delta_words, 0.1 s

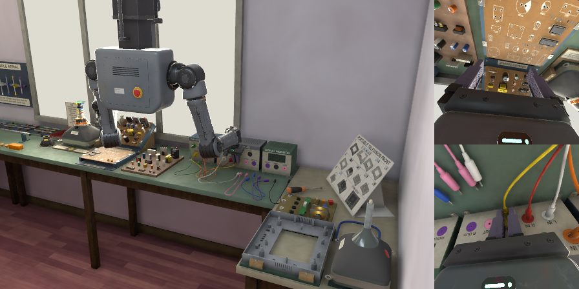R 117 832 2121, 15 92 36, -92 0 40, 12. L -635 703 2249, 16 92 36, -92 0 40, 94. Base. Camera 887, 0 33 95, 100 0 0

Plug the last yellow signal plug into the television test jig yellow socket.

R right 2 up 1 away 5 tipaway 0 close 12 B500500500
